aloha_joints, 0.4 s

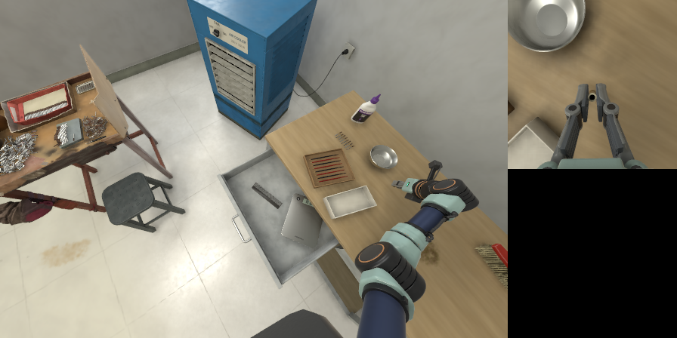R joints 79 44 50 12 -71 -30, 170 -645 194, 27 -34 -90, -78 -63 1, 10. Torso joints 260. Base. Camera 251 -24 868, 33 -15 -93, -43 -90 0
[1.382, 0.763, 0.868, 0.212, -1.237, -0.521, 0.10, 0.260, 0.000, 0.000, 0.000]

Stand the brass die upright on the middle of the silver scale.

[1.344, 0.542, 1.425, 0.186, -1.563, -0.399, 0.00, 0.260, 0.000, 0.000, 0.000]
